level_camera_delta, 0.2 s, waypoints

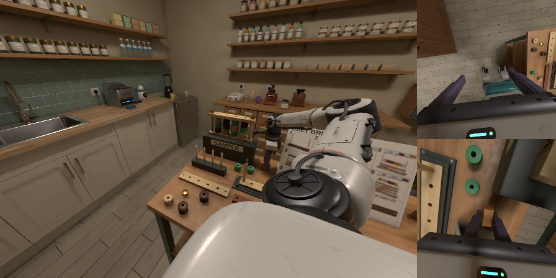R 311 492 600, 0 100 0, 34 0 94, 32. L -299 34 -33, 0 100 0, 45 0 89, 128. Base. Head -63 29. Camera 526, 0 48 88, 100 0 0

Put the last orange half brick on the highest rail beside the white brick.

R500500500500500500468 L500500500
